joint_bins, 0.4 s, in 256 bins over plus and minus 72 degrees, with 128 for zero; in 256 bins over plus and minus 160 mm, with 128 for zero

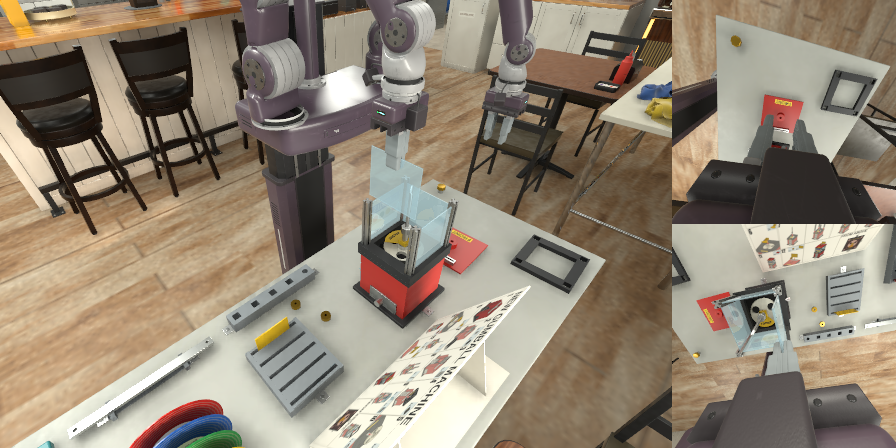R joints -9 0 25 113 0 41 10, 363 -142 433, 0 0 -100, -2 -100 0, 2. L joints 23 15 34 109 0 22 70, 354 313 321, 0 0 -100, 100 5 0, 30. Torso joints 874. Base. Camera 721 -618 772, -57 51 -64, 68 73 -2

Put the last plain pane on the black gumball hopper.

128 130 130 128 128 124 127 0 128 128 128 128 128 128 128 81 128 128 128 128
